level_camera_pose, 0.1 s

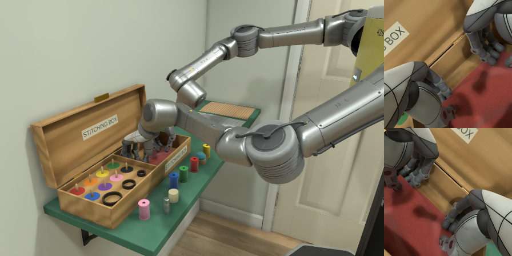R -93 476 924, 3 100 -1, -97 3 25, 14, tips 17 39 131, 24 68 134, 7 71 134, -11 70 132. L -156 477 810, 3 100 -1, 81 -3 -59, 7, tips 18 -44 131, 24 -65 133, 7 -69 134, -11 -69 131. Base. Camera 498, 1 39 92, 100 -3 0
R477619481503600499403503525014t500500500i500500500m500500500r500500500 L461619452503600499581497441007t500500500i500500500m500500500r500500500 B500500500

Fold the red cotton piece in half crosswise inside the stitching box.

R478619481504600499403505525020t499495503i501501502m500498502r500498500 L462620452503600498581496441000t499496499i500504499m500504500r500504500
